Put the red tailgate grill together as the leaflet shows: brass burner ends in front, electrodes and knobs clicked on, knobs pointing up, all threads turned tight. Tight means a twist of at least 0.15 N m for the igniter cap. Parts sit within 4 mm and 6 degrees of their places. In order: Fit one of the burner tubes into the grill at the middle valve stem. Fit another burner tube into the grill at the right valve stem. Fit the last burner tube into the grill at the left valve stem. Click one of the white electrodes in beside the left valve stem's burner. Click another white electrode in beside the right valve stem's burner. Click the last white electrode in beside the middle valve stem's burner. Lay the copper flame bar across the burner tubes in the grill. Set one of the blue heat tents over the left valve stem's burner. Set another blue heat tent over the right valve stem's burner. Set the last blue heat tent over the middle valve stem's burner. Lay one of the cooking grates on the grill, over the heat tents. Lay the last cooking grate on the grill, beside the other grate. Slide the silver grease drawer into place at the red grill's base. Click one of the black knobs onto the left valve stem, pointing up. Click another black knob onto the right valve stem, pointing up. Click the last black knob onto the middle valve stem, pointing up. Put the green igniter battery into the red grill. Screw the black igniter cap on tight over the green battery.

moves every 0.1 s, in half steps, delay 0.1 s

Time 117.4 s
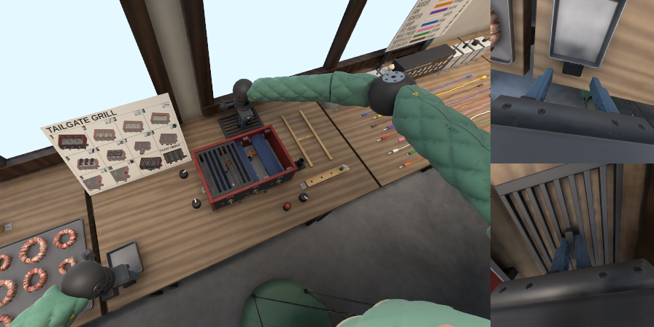C562 R509727422500600500460500592012e610617367 L415716256500600500590500543064e386593152

R503444500
R501408499501500501500
R501382496501496501500
R501370490500482500500
R502372483500466500500
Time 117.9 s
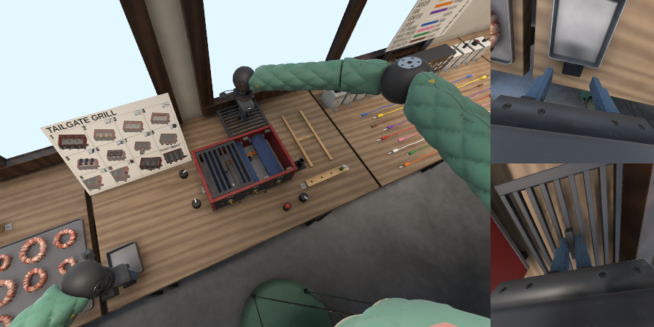C562 R509713422500600500459500591012e616609369 L415716256500600500590500543064e386592152

R506384467500452500500
R512392451500442500500
R520410434500436500500e529454507
R527430424497436500500e535462503
R529450415497434500500e531474502
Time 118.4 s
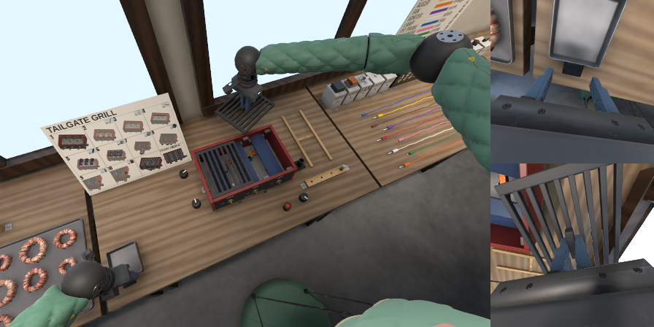C562 R512684410500600501420500559012e627593372 L415716256500600500590500543064e386593152

R532466412500434500500
R534484407500434500500
R534490407499436499500
R537504401499436499500
R540516398499436499500e524504498
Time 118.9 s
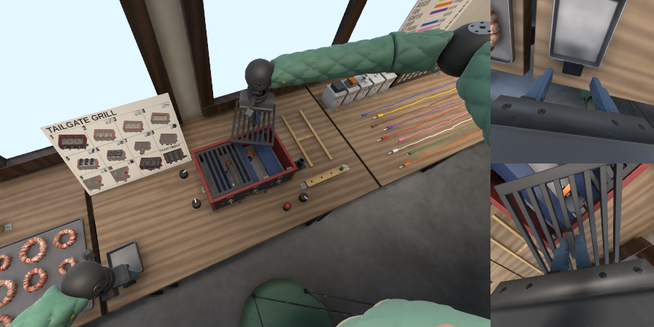C562 R520679386500600501400500503012e640587372 L415716256500600500590500543064e386593152

R539526405497444500500e517512496 Le496506516
R535534415500454500500e511522497
R524536441500468500500e501520499
R516532465499482499500e489520500
R507516487e489516500
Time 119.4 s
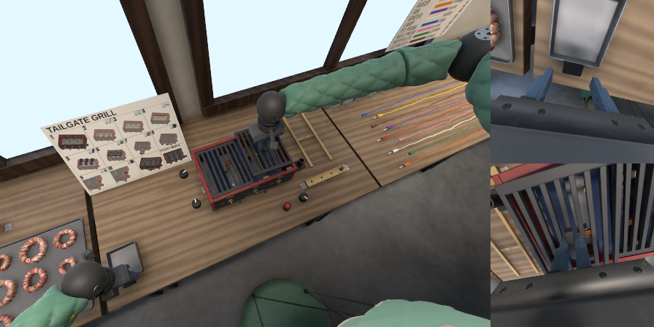C562 R528688366500600500407500462012e647590371 L415716256500600500590500543064e386592152

R503502494499498501500e489510500
Re490500502
R504492498
hold
R504494498
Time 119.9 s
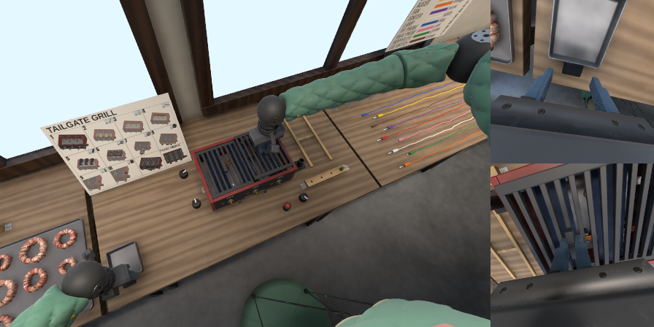C562 R528690365500600500408500460012e647591371 L415716256500600500590500543064e386593152

R504506498
R501516499
R501520499
R503516500
R503506500
